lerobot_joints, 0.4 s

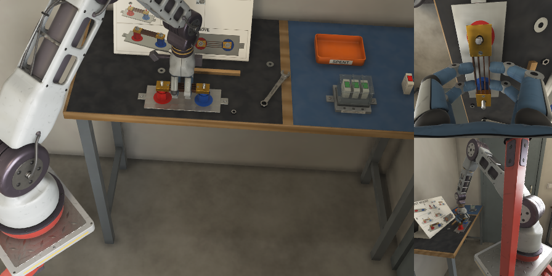R joints -11 40 105 0 35 -35, 803 108 894, 0 0 -100, 69 72 0, 22, tips 18 -21 130, 18 17 130, -18 18 130, -18 -19 130. Torso joints 452. Base. Camera 115 -784 2095, 41 46 -78, 77 -63 3
{"j1.pos": -11.3, "j2.pos": 40.0, "j3.pos": 105.0, "j4.pos": -0.1, "j5.pos": 35.0, "j6.pos": -34.8, "grip.pos": 17, "thumb_x.pos": 18.2, "thumb_y.pos": -20.6, "thumb_z.pos": 129.8, "index_x.pos": 18.4, "index_y.pos": 17.2, "index_z.pos": 129.8, "middle_x.pos": -18.4, "middle_y.pos": 17.8, "middle_z.pos": 130.2, "ring_x.pos": -18.4, "ring_y.pos": -19.4, "ring_z.pos": 130.4, "t1.pos": 451.6, "forward.pos": 0.0, "left.pos": 0.0, "turn_left.pos": 0.0}

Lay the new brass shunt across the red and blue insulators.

{"j1.pos": -11.3, "j2.pos": 39.9, "j3.pos": 105.0, "j4.pos": -0.2, "j5.pos": 35.1, "j6.pos": -34.8, "grip.pos": 24, "thumb_x.pos": 18.2, "thumb_y.pos": -25.6, "thumb_z.pos": 129.5, "index_x.pos": 18.4, "index_y.pos": 22.3, "index_z.pos": 129.6, "middle_x.pos": -18.4, "middle_y.pos": 23.0, "middle_z.pos": 129.7, "ring_x.pos": -18.4, "ring_y.pos": -24.6, "ring_z.pos": 129.9, "t1.pos": 451.6, "forward.pos": 0.0, "left.pos": 0.0, "turn_left.pos": 0.0}
